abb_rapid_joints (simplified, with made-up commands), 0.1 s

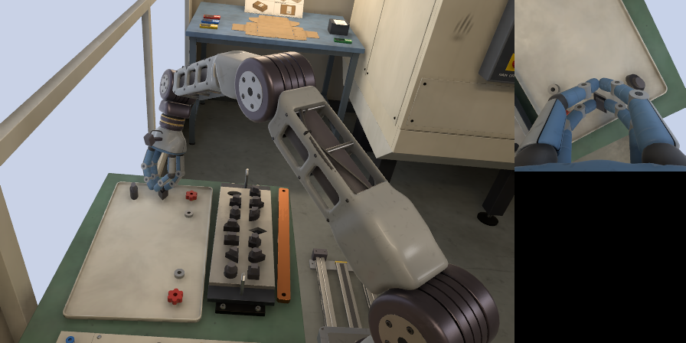R joints 55 59 59 20 74 -36, 756 -514 878, 16 34 -92, 90 -44 0, 0, tips 18 -8 146, 18 5 146, -18 12 146, -18 -14 146. Torso joints 385. Base. Camera 576 342 1518, -7 -83 -56, -100 1 10
MoveAbsJ [54.8,58.9,58.9,20.2,74.5,-36.2], v10, fine, tool0;
g_MoveTo 0.0;
Set_thumb [18.3,-7.6,146.2];
Set_index [18.4,5.3,146.4];
Set_middle [-18.4,12.2,146.1];
Set_ring [-18.4,-13.7,146.2];
Set_torso [385.4];
Set_base [0.0,0.0,0.0];

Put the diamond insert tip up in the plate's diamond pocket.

MoveAbsJ [54.9,55.9,60.3,19.2,76.8,-38.5], v150, fine, tool0;
g_MoveTo 0.4;
Set_thumb [18.3,-4.5,145.4];
Set_index [18.4,0.3,144.2];
Set_middle [-18.4,7.1,144.8];
Set_ring [-18.4,-8.3,144.9];
